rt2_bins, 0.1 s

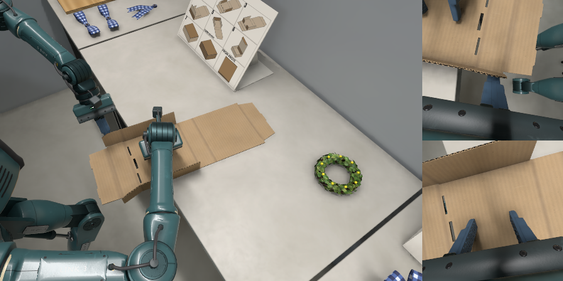R 477 -10 868, 5 43 -90, 99 -11 0, 60. L 361 120 879, 2 -48 -88, -99 11 -8, 0. Base. Camera 338 -531 1616, 31 51 -80, 86 -52 1

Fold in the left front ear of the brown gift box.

0 128 128 128 128 128 128 116 127 123 128 130 124 130 255 128 128 128
